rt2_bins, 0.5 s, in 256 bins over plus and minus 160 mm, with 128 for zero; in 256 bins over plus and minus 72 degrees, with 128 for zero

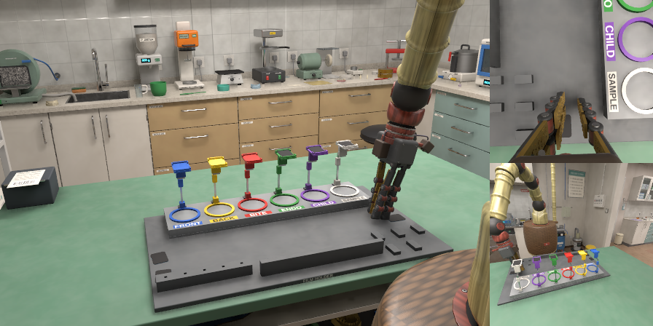R 553 -289 34, 4 21 -98, 98 -20 0, 22. Base. Camera -114 394 483, 84 -42 -34, -46 -89 -3

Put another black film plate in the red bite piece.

0 127 121 128 128 128 128 212 128 128 128
